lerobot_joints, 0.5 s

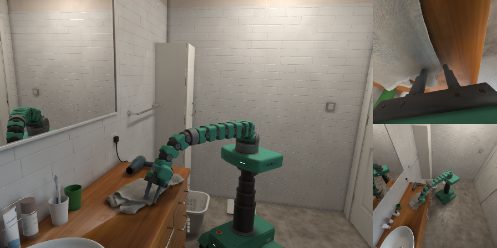R joints -30 28 13 2 5 20 -33, 883 177 209, 46 14 -88, -53 84 -15, 40. Torso joints 270. Camera 1345 1153 799, -55 -81 -20, -83 55 3
{"j1.pos": -29.7, "j2.pos": 28.4, "j3.pos": 13.0, "j4.pos": 1.8, "j5.pos": 5.1, "j6.pos": 19.6, "j7.pos": -32.7, "grip.pos": 37, "t1.pos": 270.5}

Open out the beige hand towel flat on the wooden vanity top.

{"j1.pos": -29.5, "j2.pos": 28.6, "j3.pos": 12.9, "j4.pos": 2.1, "j5.pos": 5.6, "j6.pos": 19.1, "j7.pos": -32.9, "grip.pos": 37, "t1.pos": 270.5}
